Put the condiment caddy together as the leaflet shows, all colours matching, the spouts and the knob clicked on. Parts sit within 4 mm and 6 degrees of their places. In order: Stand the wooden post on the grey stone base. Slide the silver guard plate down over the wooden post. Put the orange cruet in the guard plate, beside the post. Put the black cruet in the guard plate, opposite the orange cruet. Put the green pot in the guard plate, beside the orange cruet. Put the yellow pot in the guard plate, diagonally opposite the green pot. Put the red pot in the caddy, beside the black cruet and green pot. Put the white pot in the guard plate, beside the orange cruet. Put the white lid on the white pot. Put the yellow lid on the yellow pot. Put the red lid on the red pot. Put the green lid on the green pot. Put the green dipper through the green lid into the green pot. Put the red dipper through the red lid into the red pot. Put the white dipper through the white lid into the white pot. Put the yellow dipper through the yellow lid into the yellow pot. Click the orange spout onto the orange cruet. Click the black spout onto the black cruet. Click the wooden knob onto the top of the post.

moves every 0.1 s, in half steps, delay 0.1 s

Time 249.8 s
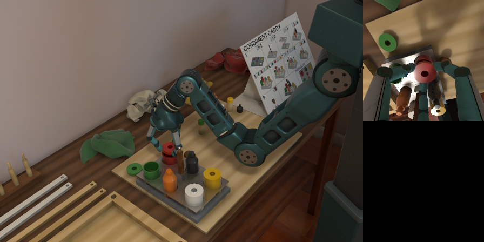C536 R478696486500600501600500502043t500472651i528516652m475515651e540684466

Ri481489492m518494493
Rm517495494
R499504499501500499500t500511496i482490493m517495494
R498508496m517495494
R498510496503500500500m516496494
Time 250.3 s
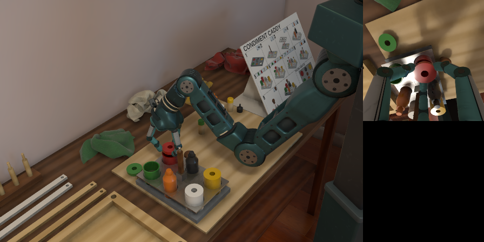C536 R478697486500600501600500502043t500472652i528516652m475515651e540684466

R499510499m516496494
R500512500m516496494
R500512500m516496494
Rm516496494
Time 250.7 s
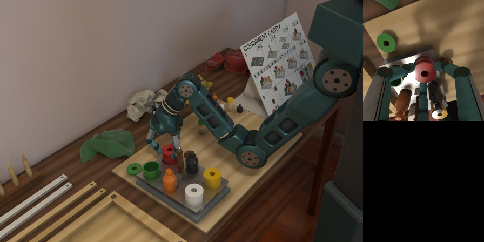C536 R478699485500600502600500502043t500472652i528516652m475515651e541685465

R500502500t501510496m516496494
Ri482490493m516496495
Rm516496495
Rt501511496i481489492m517496494
Ri480489491m518496494
Rt501512496m518496494
Ri480489492m518496494
Rt500509497i485492495m513496496
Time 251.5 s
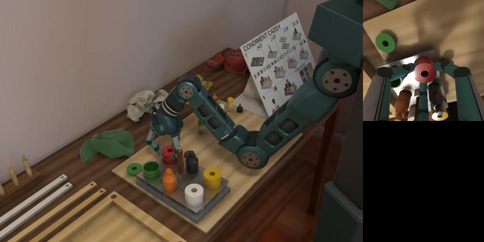C536 R478700485500600502600500502043t500472652i528516652m475515651e541685465

Rt500503499i495497499m505499499
R500500500t500499500i501500500m499500500
R500498500t500499500m499501500
Rt500498500i501501500m498501500
R500498500t500498500i501501500m498501500
R500494500t500493500i505503500m495503500
R497478500500496500500t500489500i509505500m491505500
R492464500500490500500i507504500
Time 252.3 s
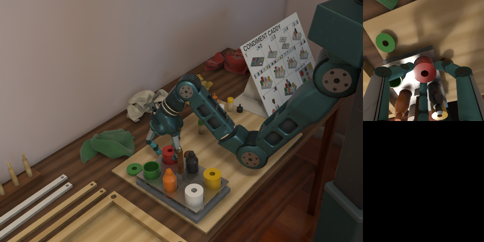C536 R478699485500600502600500502051t500467652i531518652m471517652e541685465

R483468501500478500500t500494501i504502500m494503501
R476482500497468500500
R472492498497464500500
R472494498500464500500t500499500
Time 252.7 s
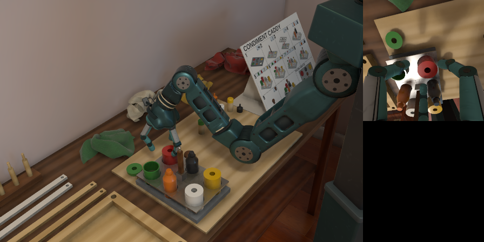C536 R475693485500600502599500516069t500457653i537522652m463521653e536681468

R472496498500462500500
R472494498499462499500
R470494500497462500500
R470494500499462501500
